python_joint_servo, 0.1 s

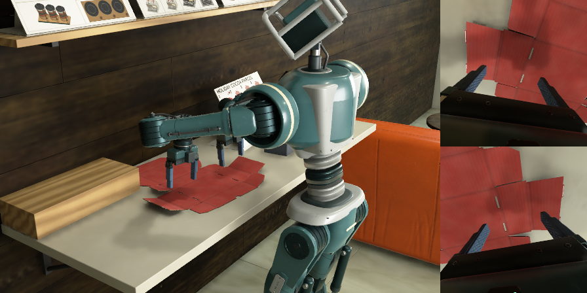R joints 77 31 -94 95 76 -84 64, 458 -131 74, -1 -8 -100, 2 -100 8, 109. L joints 79 35 -97 99 76 -82 66, 453 150 76, 1 8 -100, 1 -100 -8, 109. Torso joints 476. Base. Camera -780 1362 830, 62 -71 -34, -76 -65 -1
right.servo_j([1.340, 0.550, -1.641, 1.659, 1.328, -1.473, 1.120])
right.gripper.move(0.109)
left.servo_j([1.381, 0.614, -1.698, 1.721, 1.333, -1.426, 1.154])
left.gripper.move(0.109)
torso.move(0.476)
base.move(0.000, 0.000, 0.000)

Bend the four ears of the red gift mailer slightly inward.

right.servo_j([1.349, 0.489, -1.614, 1.433, 1.390, -1.421, 0.945])
right.gripper.move(0.108)
left.servo_j([1.363, 0.726, -1.709, 1.941, 1.308, -1.385, 1.262])
